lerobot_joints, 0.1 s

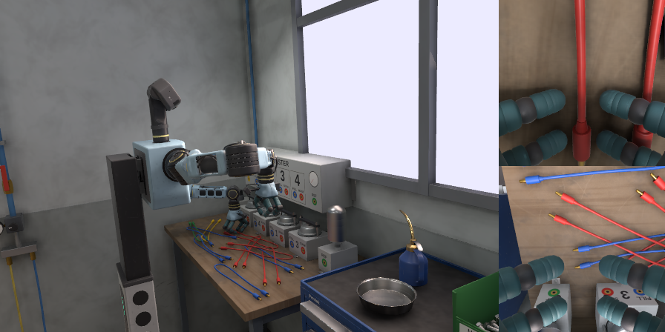R joints 122 73 -125 132 95 -81 -34, 358 -257 241, -1 0 -100, 0 100 0, 23, tips 19 -20 109, 19 20 109, -19 20 109, -19 -20 109. L joints 20 40 -36 89 44 -84 39, 447 278 -4, 0 -1 -100, -97 -23 0, 23, tips 19 20 109, 19 -19 109, -19 -19 109, -19 19 109. Torso joints 827. Base. Camera -264 -1465 674, 42 89 -17, 90 -43 -7
{"right_j1.pos": 122.3, "right_j2.pos": 72.8, "right_j3.pos": -124.9, "right_j4.pos": 132.1, "right_j5.pos": 94.6, "right_j6.pos": -81.2, "right_j7.pos": -33.9, "right_grip.pos": 21, "right_thumb_x.pos": 18.6, "right_thumb_y.pos": -19.9, "right_thumb_z.pos": 109.5, "right_index_x.pos": 18.6, "right_index_y.pos": 19.6, "right_index_z.pos": 109.2, "right_middle_x.pos": -18.6, "right_middle_y.pos": 19.6, "right_middle_z.pos": 109.2, "right_ring_x.pos": -18.6, "right_ring_y.pos": -19.6, "right_ring_z.pos": 109.2, "left_j1.pos": 19.7, "left_j2.pos": 39.6, "left_j3.pos": -35.9, "left_j4.pos": 89.2, "left_j5.pos": 44.0, "left_j6.pos": -84.3, "left_j7.pos": 39.5, "left_grip.pos": 20, "left_thumb_x.pos": 18.6, "left_thumb_y.pos": 19.7, "left_thumb_z.pos": 108.9, "left_index_x.pos": 18.6, "left_index_y.pos": -19.3, "left_index_z.pos": 109.1, "left_middle_x.pos": -18.6, "left_middle_y.pos": -19.3, "left_middle_z.pos": 109.1, "left_ring_x.pos": -18.6, "left_ring_y.pos": 19.3, "left_ring_z.pos": 109.1, "t1.pos": 827.5, "forward.pos": 0.0, "left.pos": 0.0, "turn_left.pos": 0.0}

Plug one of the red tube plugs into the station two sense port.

{"right_j1.pos": 122.2, "right_j2.pos": 72.6, "right_j3.pos": -124.9, "right_j4.pos": 132.0, "right_j5.pos": 94.7, "right_j6.pos": -81.1, "right_j7.pos": -33.9, "right_grip.pos": 21, "right_thumb_x.pos": 18.6, "right_thumb_y.pos": -20.1, "right_thumb_z.pos": 109.5, "right_index_x.pos": 18.6, "right_index_y.pos": 19.9, "right_index_z.pos": 109.4, "right_middle_x.pos": -18.6, "right_middle_y.pos": 19.9, "right_middle_z.pos": 109.4, "right_ring_x.pos": -18.6, "right_ring_y.pos": -19.9, "right_ring_z.pos": 109.4, "left_j1.pos": 19.5, "left_j2.pos": 39.0, "left_j3.pos": -36.2, "left_j4.pos": 87.8, "left_j5.pos": 43.4, "left_j6.pos": -83.0, "left_j7.pos": 39.0, "left_grip.pos": 21, "left_thumb_x.pos": 18.6, "left_thumb_y.pos": 19.8, "left_thumb_z.pos": 109.0, "left_index_x.pos": 18.6, "left_index_y.pos": -19.8, "left_index_z.pos": 109.5, "left_middle_x.pos": -18.6, "left_middle_y.pos": -19.8, "left_middle_z.pos": 109.5, "left_ring_x.pos": -18.6, "left_ring_y.pos": 19.9, "left_ring_z.pos": 109.4, "t1.pos": 827.4, "forward.pos": 0.0, "left.pos": 0.0, "turn_left.pos": 0.0}
